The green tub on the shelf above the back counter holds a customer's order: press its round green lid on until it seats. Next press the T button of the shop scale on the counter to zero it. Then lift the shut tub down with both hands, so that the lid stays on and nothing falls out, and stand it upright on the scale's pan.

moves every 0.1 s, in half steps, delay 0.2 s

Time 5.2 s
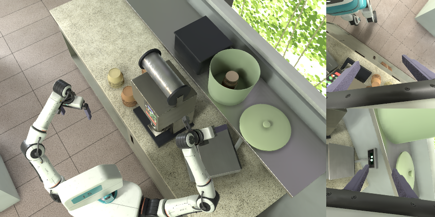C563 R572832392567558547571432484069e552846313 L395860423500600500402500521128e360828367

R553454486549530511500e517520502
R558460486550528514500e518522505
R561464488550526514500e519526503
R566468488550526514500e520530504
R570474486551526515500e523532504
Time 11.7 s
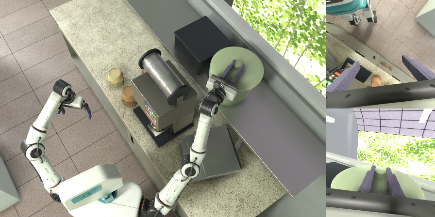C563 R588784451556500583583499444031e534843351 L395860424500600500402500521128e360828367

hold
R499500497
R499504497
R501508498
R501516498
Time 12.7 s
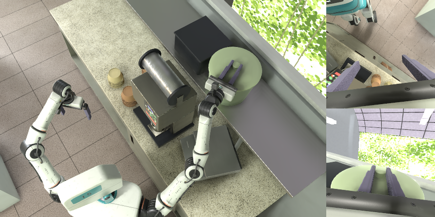C563 R587786450555499583583499445031e540846348 L395860423500600500402500521128e360828367

R512550511
hold
hold
R514546512
hold
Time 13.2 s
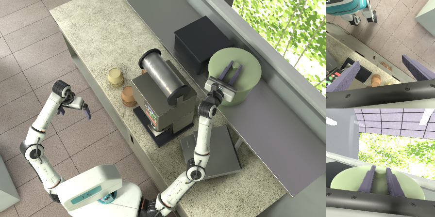C563 R587787450555498583583500445031e541847348 L394860423500600500402500521128e360828367

hold
R515554515486500508500
R516560516485500510500
R516562516
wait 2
R513550514486500508500 L533496507498490492500
R510538510489500508500 L562490507496480482500e506508522
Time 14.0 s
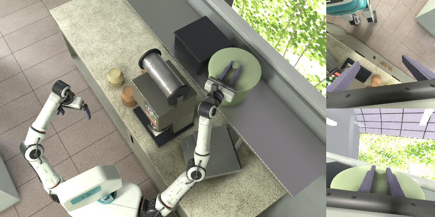C563 R587787450555497583583500445031e542848348 L394860423500600500402500521128e360828367

R506526506490500506500 L586486509495470472500e503516531
R503516504493500505500e490488497 L601482508493462467500e501518535
R502508501 L608478507491460463500e499518534
R498504499495500504500 L609476505490460460500e498512524
R493502496 L609476505487462461500e498512520
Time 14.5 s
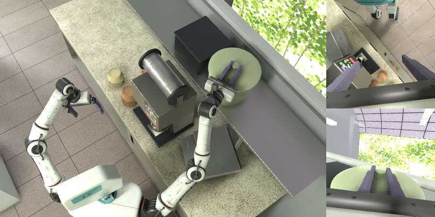C563 R587787450555499583583500445031e541846347 L418855424527596499404526491128e362832375

R489502491 L610476504486462460500e498508515
R483502489 L607476504484464459500e496504507
R481502485499498502500 L605474505481466460500e496502503
R481502485 L607472504479466459500e498500503
R481502485497498501500 L609474505478468458500e496502503
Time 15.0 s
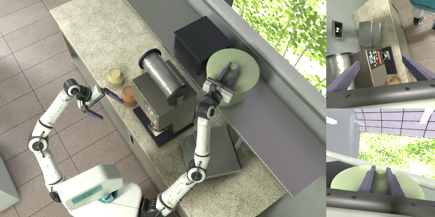C563 R583787448555499584584500445031e543847345 L447848425560580501429554454128e363834378

R480502487499498502500 L606474506478470458500
R477502487496496503500 L605472505475470459500
R480502487 L606470506473472458500
R481502485 L606472506474476456500e516504509
R480502487497498501500 L605472505472478455500e522504510
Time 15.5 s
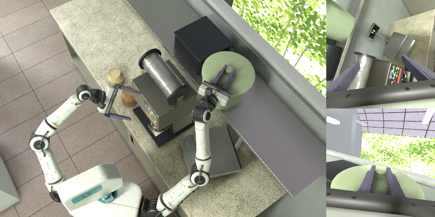C563 R578787444553500585585500447031e546847341 L477840427585552507470558425128e365835380

R478502486 L604470507471480457500
R480502487497498501500 L604470507471484454500
R480502487497496501500 L604470507471486454500
R480502487 L604470507471488454500
R481502485497498501500 L605468505471490454500
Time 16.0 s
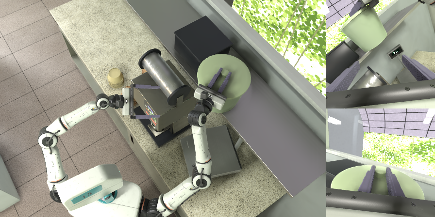C563 R572787440552500586586500448031e547847338 L506832428598516513505539408128e375838386

R480502487497498501500 L602470506472494452500
R480502487 L599470507473496453500
R483502490497498501500 L591474509477498460500
R488502493 L580478508482500467500
L563490510489500478500
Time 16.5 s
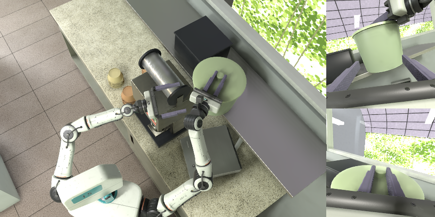C563 R567787436550500586586500450031e549848336 L533823430596479518520507402128e398856398

L547500510
R498502499 L531502506
L521500500
L512500500
L508500502
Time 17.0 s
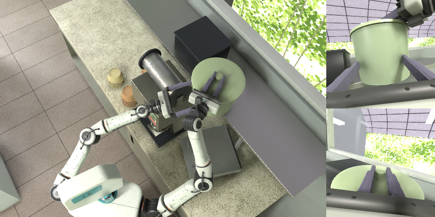C563 R567787436550500587587499450031e549848336 L545821431594471519519500402128e414865396

hold
R496502500
R496502500501502503523 L504500500
hold
hold
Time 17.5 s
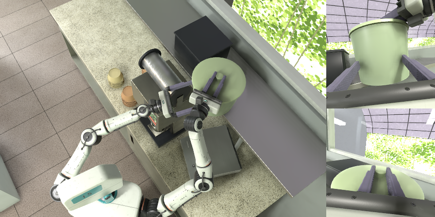C563 R567787436549499587587499451031e550848335 L545822432594471518519500402128e415866396

hold
hold
hold
R500498496
R491490479500498500500
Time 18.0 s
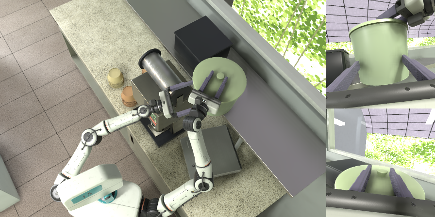C563 R566787436550500587587500450054e549848336 L546821431594471519520500402128e415865396

R483480456500494500500
R474470431500490500500
R466468413500488500500
R462478404498484499500
R462496404496482500500
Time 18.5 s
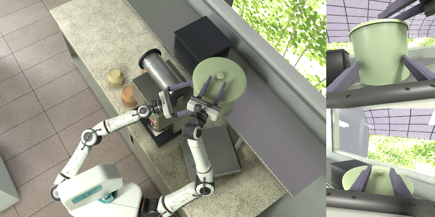C563 R561781421544499590590500456054e551847329 L546821432594471519520500402128e415865396

R467528411494480499500
R473556421492478498500e545550463
R483580440489476496500
R490598460488478493500
R495608477488480493500
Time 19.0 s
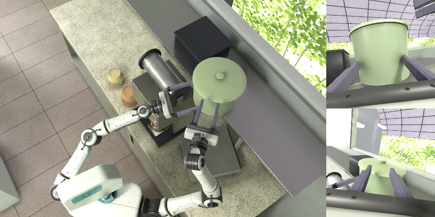C563 R552791398526504597597495474054e561857318 L546821431594471519520500402128e415865396

R499612486487480495500
R501612494487482495500
R501612498490484494500
R502610501490484494500
R504610500488484493500
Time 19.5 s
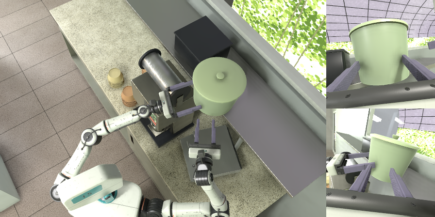C563 R552822394510512599599487492054e570881306 L546821432594471519520500402128e415865396

R505610503488484493500
R506610506490484494500
R505610507490484492500e487568449
R503610506490486492500e485564457
R503608506490486492500
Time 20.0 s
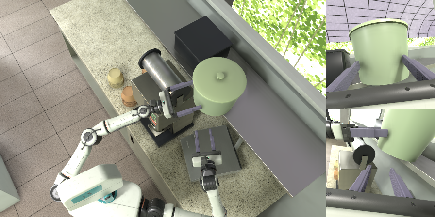C563 R553853395496521598598480508054e570901291 L546821432594471519520500402128e415865396

R503610506490486492500
R503612504492486493500
R503610504492486493500
R503610504491488491500e475538468
R498610503491488491500e475538475
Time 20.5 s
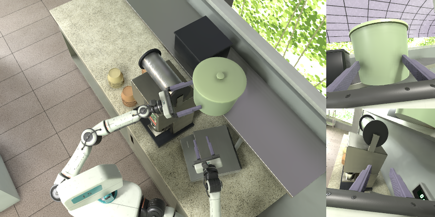C563 R554883397485529595594475522054e563915278 L546821432594471519520500402128e415865396

R496608503493488492500e474528472
R497610501493488492500e475524475
R497610498491490491500e477522476
R495608497491492491500e478520478
R490610497493492492500e477518480
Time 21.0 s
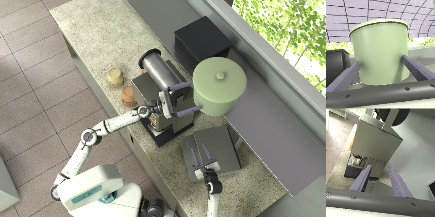C563 R553914397478536590589469534054e555924270 L546821432594471519520500402128e415865396

R490610494493492492500e478516481
R488610493493494492500e480514482
R486608492493494492500e481512485
R483608493493496492500e482512488
R482608492493498492500e483512489
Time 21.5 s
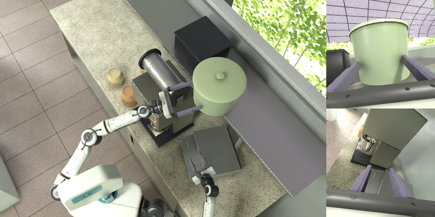C563 R550944396475543587583464542054e549928266 L546821431594471519520500402128e415865396

R482606492495500493500e494496490
R482602492495502493500e506482494
R483584493495502493500e505490498
R489558496
R495530497497500498500
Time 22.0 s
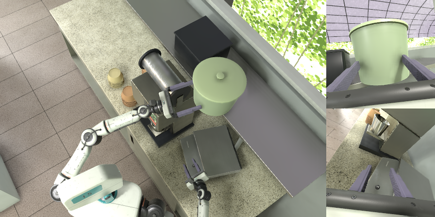C563 R544972394478549585580460544054e548928263 L546821432594471519520500402128e415865396

hold
R500500500
hold
R504502500500500500460
R520510502501500498460
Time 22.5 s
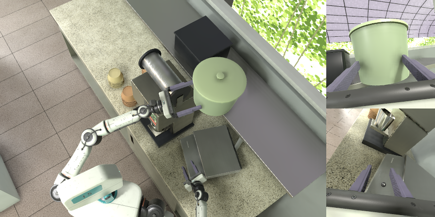C563 R544976394479550584580460544054e548928264 L546821432594471519520500402128e415865396

R530518503501500498460e509498509
R526520503503498499500e546440521
R517522502502500501463e566406534
R515526502e552426538
R512522502e537450536
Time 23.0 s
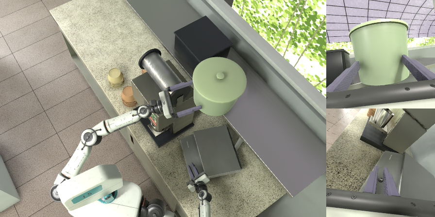C563 R549981394478549584580459544014e556918269 L546821431594471519520500402128e415865396

R512518502498500499500e529462534
R511518504e522474530
R508514502e518476526
R508510502e513482521
R509508500e507494513
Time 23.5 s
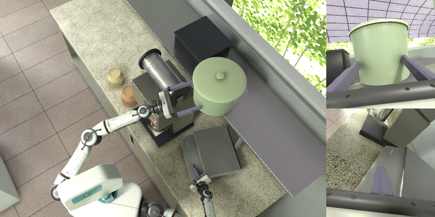C563 R552986395478550584580459545000e564908277 L546821431594471519520500402128e415865396

R501500498e502492501
R495488497e499484493
R488476498e497482489
R481468497e496478486
R486476497
